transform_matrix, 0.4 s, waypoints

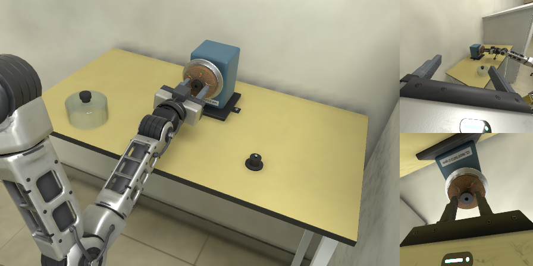R 442 -472 965, 95 -32 0, 32 94 12, 42. L 347 189 1221, 40 -91 -7, -84 -33 -43, 110. Camera -350 -518 1436, 79 3 -61, 9 -99 7
right matrix: 0.039 0.319 0.947 0.442 0.110 0.940 -0.322 -0.472 -0.993 0.117 0.002 0.965; gripper: 0.042
left matrix: -0.374 -0.837 0.398 0.347 -0.232 -0.332 -0.915 0.189 0.898 -0.435 -0.070 1.221; gripper: 0.110

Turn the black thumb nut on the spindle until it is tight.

right matrix: -0.222 0.234 0.947 0.442 -0.646 0.692 -0.322 -0.472 -0.730 -0.683 -0.002 0.965
left matrix: -0.374 -0.837 0.400 0.347 -0.232 -0.333 -0.914 0.189 0.898 -0.435 -0.070 1.221
